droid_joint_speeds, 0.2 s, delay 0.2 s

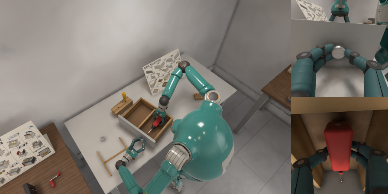R joints 106 50 -99 126 -102 51 101, 342 -26 64, 1 26 -97, -100 1 0, 35, tips 0 -26 144, 12 26 146, -12 26 146. L joints 13 55 -18 96 143 -71 -13, 341 187 67, -2 -100 -4, -100 2 1, 20, tips 0 18 144, 12 -20 146, -12 -19 146. Torso joints 449. Base. Camera -53 614 1403, 38 -46 -80, -79 -61 -2

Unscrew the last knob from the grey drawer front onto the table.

[0.00, -0.05, 0.02, -0.04, 0.01, 0.01, 0.01, 0.84, 0.000, 0.000, 0.000, 0.000, 0.000, 0.000, 0.000, 0.000, 0.000, 0.00, 0.00, 0.00, 0.00, 0.00, 0.00, 0.00, 0.96, 0.000, 0.000, 0.000, 0.000, 0.000, 0.000, 0.000, 0.000, 0.000, 0.000, 0.000, 0.000, 0.00]
